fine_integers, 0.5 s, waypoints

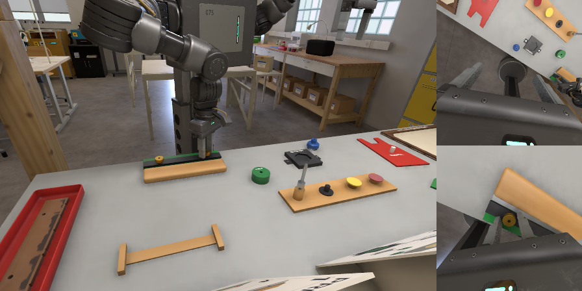R 399 -249 39, 0 0 -100, 39 -92 0, 34. L 546 185 385, 0 0 -100, 0 -100 0, 110. Camera 930 -590 414, -70 52 -49, 58 81 3
39876,-24932,3943,-30787,-6250,-1,3370,54583,18485,38493,-31414,-1,15,11000

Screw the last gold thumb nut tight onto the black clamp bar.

39910,-24888,3974,-28194,-13853,-5,3341,54541,18437,38423,-31415,-5,8,11000
